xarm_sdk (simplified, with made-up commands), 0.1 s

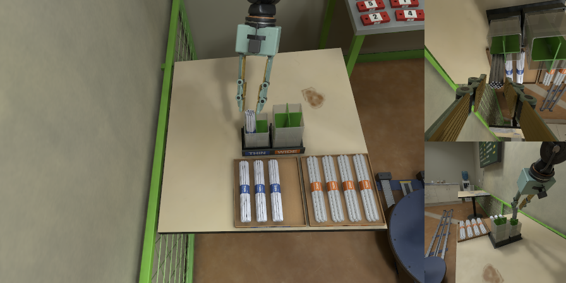R 855 -274 246, 16 60 -79, -97 26 0, 41. Camera 856 324 1070, 13 -49 -86, -99 -2 -13
arm.set_servo_cartesian([854.7, -274.3, 245.5, 180.0, 38.1, -104.9])
arm.set_gripper_position(198)

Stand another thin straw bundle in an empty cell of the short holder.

arm.set_servo_cartesian([853.4, -261.7, 273.2, 180.3, 34.9, -104.0])
